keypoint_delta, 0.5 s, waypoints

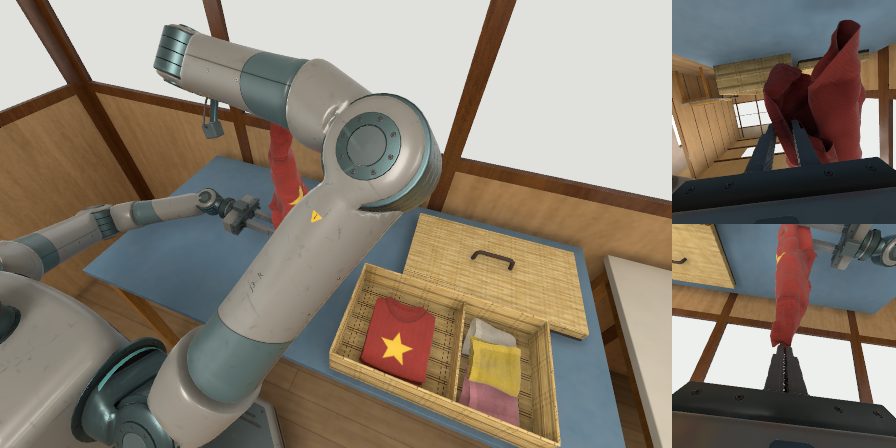R -137 320 651, 29 64 71, -93 1 38, 3. L -154 671 616, 92 9 -38, 38 0 92, 29. Base. Camera 1658, 1 72 69, 100 -1 0

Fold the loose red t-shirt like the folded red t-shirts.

R500500500504500498495500502 L500500500495500491503500510 B500500500
